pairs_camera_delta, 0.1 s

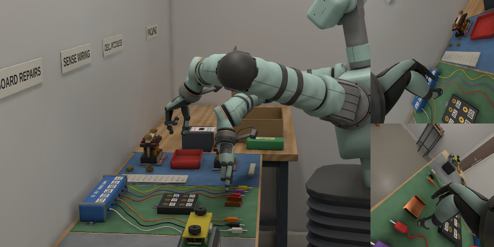R 122 170 1740, 3 98 21, -19 21 -96, 40, tips 12 3 104, 13 75 105, 5 36 62. L -23 22 1759, 2 98 21, 84 10 -53, 16, tips 12 -19 104, 13 -59 105, 5 -36 62. Base. Camera 588, -2 -98 -21

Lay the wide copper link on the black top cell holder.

R: position x=+5 y=+12 z=-1 grip=-1 thumb thumb_x=+0 thumb_y=+0 thumb_z=+0 index index_x=+0 index_y=+0 index_z=+0 middle middle_x=+0 middle_y=+0 middle_z=+0 | L: rotation rx=+0.0 ry=-0.1 rz=+0.0 grip=+1 thumb thumb_x=+0 thumb_y=-1 thumb_z=+0 index index_x=+0 index_y=+1 index_z=+0 middle middle_x=+0 middle_y=+0 middle_z=+0 | base forward=+0 left=+0 turn_left=+0.0
